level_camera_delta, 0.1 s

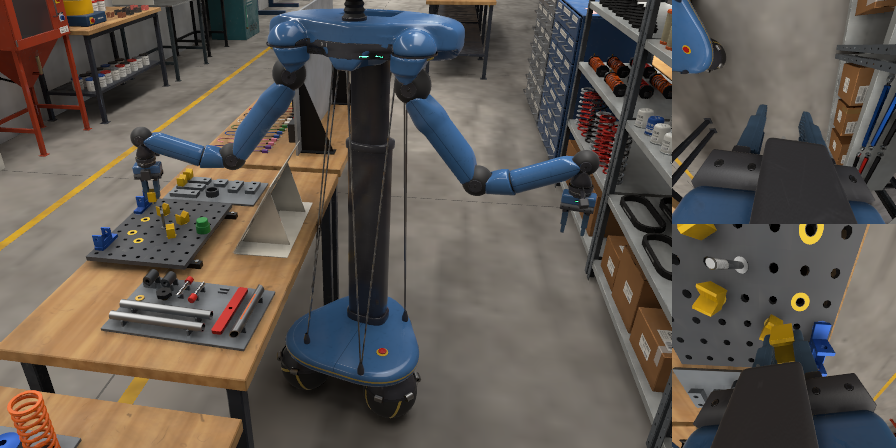R -691 905 1896, 0 100 1, -100 0 -8, 28. L 726 880 1552, 1 100 0, 91 -1 -42, 47. Base. Camera 1028, -1 48 88, 100 2 0

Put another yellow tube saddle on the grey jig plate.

R496503449499494500489 L500500500 B500500500
